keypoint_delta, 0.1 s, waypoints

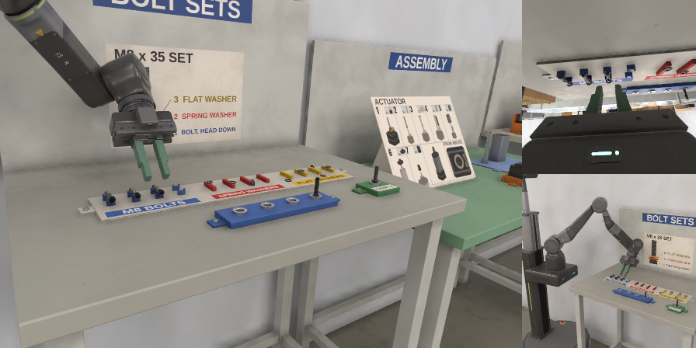R -178 206 665, 39 70 -59, 83 0 56, 22. Base. Camera 1116, 2 29 96, 100 -6 0

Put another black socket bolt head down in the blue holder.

R500503500501500500501500500
